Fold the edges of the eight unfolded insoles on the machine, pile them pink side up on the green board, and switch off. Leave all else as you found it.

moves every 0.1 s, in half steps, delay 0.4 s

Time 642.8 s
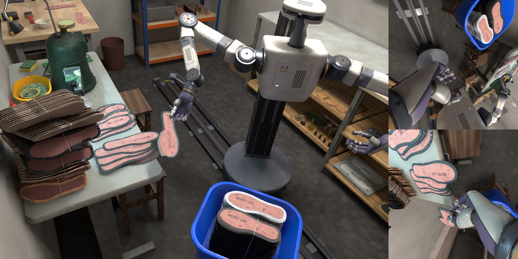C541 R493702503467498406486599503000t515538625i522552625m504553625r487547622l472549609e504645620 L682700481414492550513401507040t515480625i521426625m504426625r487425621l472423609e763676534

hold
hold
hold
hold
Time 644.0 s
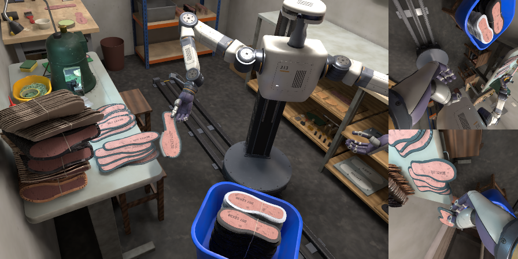C541 R493702503468498405486599503000t515538625i522552625m504553625r487547622l472549609e504645620 L682700480414493550513401507040t515480625i521426625m504426625r487425621l472423609e763676534

hold
hold
hold
hold
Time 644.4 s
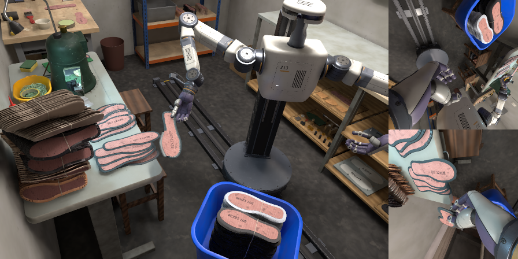C541 R493702503468498405486599503000t515538625i522552625m504553625r487547622l472549609e504645620 L682700480414493550513401507040t515480625i521426625m504426625r487425621l472423609e763676534

hold
hold
hold
hold
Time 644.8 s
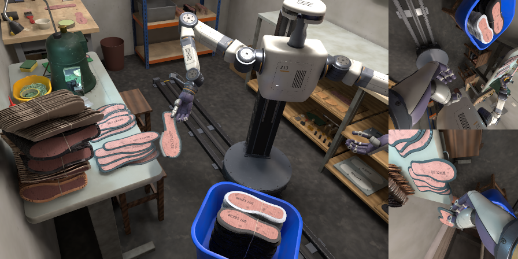C541 R493702503468498405486599503000t515538625i522552625m504553625r487547622l472549609e504645620 L682700480414493550513401507040t515480625i521426625m504426625r487425621l472423609e763676534

hold
hold
hold
hold
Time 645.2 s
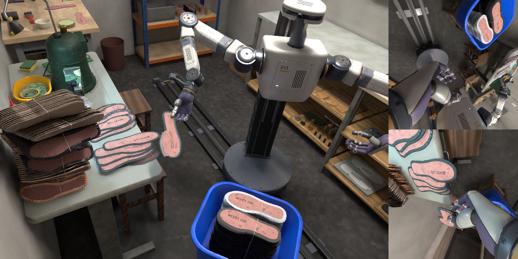C541 R493702503468498405486599503000t515538625i522552625m504553625r487547622l472549609e504645620 L682700480414493550513401507040t515480625i521426625m504426625r487425621l472423609e763676534

hold
hold
Rt501514495m501495498
hold
